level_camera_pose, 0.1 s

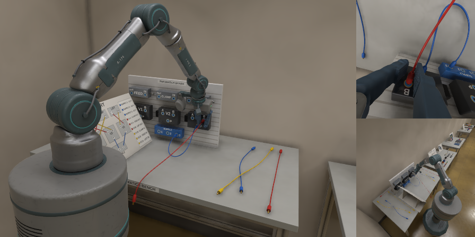R 128 444 1271, 14 94 32, -92 0 40, 18. Base. Camera 593, 1 31 95, 100 -3 0
R532611568514594532408500540018 B500500500

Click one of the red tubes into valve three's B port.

R532611568514593533408500540000
